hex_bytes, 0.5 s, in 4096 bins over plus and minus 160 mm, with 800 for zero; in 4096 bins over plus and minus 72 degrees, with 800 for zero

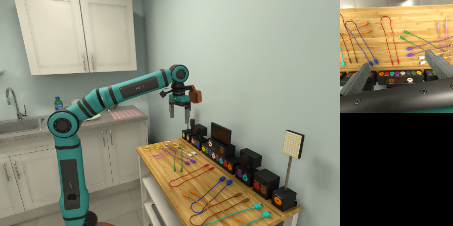R 40 286 912, 1 100 1, -59 0 81, 110. Camera 1482, -1 27 96, 100 3 0

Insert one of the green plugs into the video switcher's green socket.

799878BC68BF670C7FAFE
